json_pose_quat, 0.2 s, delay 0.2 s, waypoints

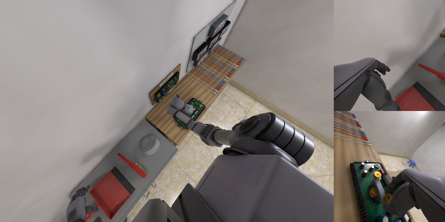R 299 -418 899, 1 0 -100, -80 -60 -1, 17, tips 14 29 124, 22 62 125, 5 61 125, -12 43 56, -28 40 51. L 345 373 1115, 6 7 -100, -98 17 -5, 96, tips 15 12 123, 26 -105 124, 5 -106 125, -16 -106 122, -40 -102 103. Base. Camera 197 -42 1805, 24 -27 -93, -75 -66 0
{"right": {"position": [0.299, -0.418, 0.899], "rotation": [0.002, -0.895, 0.446, -0.006], "gripper": 0.017, "thumb": [0.014, 0.029, 0.124], "index": [0.022, 0.062, 0.125], "middle": [0.005, 0.061, 0.125], "ring": [-0.012, 0.043, 0.056], "little": [-0.028, 0.040, 0.051]}, "left": {"position": [0.345, 0.373, 1.115], "rotation": [0.045, -0.645, 0.763, 0.008], "gripper": 0.096, "thumb": [0.015, 0.012, 0.123], "index": [0.026, -0.105, 0.124], "middle": [0.005, -0.106, 0.125], "ring": [-0.016, -0.106, 0.122], "little": [-0.040, -0.102, 0.103]}, "base": [0.000, 0.000, 0.000]}

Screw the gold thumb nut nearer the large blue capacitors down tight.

{"right": {"position": [0.298, -0.419, 0.900], "rotation": [-0.001, -0.740, 0.673, -0.001], "gripper": 0.002, "thumb": [0.016, 0.045, 0.120], "index": [0.021, 0.054, 0.123], "middle": [0.005, 0.056, 0.123], "little": [-0.027, 0.040, 0.051]}, "left": {"position": [0.345, 0.373, 1.114], "rotation": [0.046, -0.647, 0.761, 0.010]}}
